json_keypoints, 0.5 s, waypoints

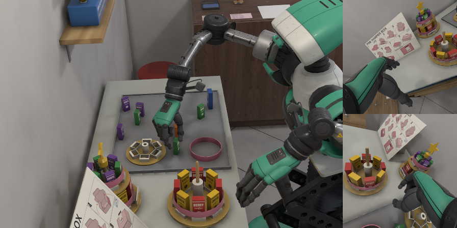R 516 -8 136, -16 17 -97, 77 63 -2, 20, tips 15 23 124, 15 71 125, 7 44 74, -10 40 66, -21 39 59. L 351 382 260, 0 0 -100, -100 0 0, 96, tips 15 12 123, 21 -106 124, 4 -106 125, -13 -107 122, -28 -104 102. Base. Camera 632 1090 1009, -8 -82 -57, -99 14 -6
{"right": {"points": [534.6, -28.9, 252.8, 500.2, -21.0, 136.4, 530.8, 4.1, 135.8], "thumb": [15.4, 22.7, 124.3], "index": [15.4, 70.7, 125.3], "middle": [6.6, 43.8, 73.7], "ring": [-9.7, 40.0, 66.5], "little": [-21.0, 38.6, 59.2]}, "left": {"points": [351.7, 381.5, 380.5, 293.3, 381.9, 260.6, 409.3, 381.9, 260.3], "thumb": [15.1, 12.0, 123.1], "index": [21.1, -105.7, 124.2], "middle": [4.0, -106.2, 125.3], "ring": [-12.5, -106.9, 121.5], "little": [-28.1, -104.4, 102.2]}, "base": [0.0, 0.0, 0.000]}

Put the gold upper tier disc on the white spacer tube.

{"right": {"points": [627.8, -143.4, 201.2, 595.5, -142.6, 83.9, 621.2, -112.5, 83.7], "thumb": [15.2, 22.6, 124.3], "index": [16.0, 70.2, 125.6], "ring": [-9.8, 40.1, 66.7], "little": [-20.8, 38.6, 59.2]}, "left": {"points": [351.9, 381.7, 380.1, 293.3, 382.1, 260.3, 409.3, 382.1, 259.8]}, "base": [0.0, 0.1, 0.000]}
